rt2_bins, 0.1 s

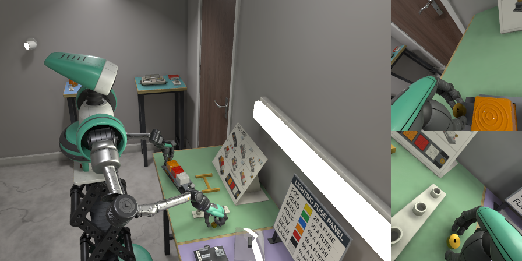R 459 -346 19, 0 0 -100, 100 0 0, 36, tips 15 22 124, 24 72 125, 6 73 125, -10 40 66, -21 39 59. L 369 193 50, 0 0 -100, -68 -73 0, 18, tips 15 -29 124, 24 -63 125, 6 -62 125, -10 -43 56, -22 -41 51. Base. Camera 9 -1458 1124, 27 84 -46, 96 -29 2

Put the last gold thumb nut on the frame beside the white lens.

0 128 128 128 128 128 128 157 127 124 129 128 131 129 128 130 129 128 128 129 128 128 128 128 128 128 128 128 95 245 128 128 128 128 128 128 128 128 128 128 128 128 128 128 128 128 128 128
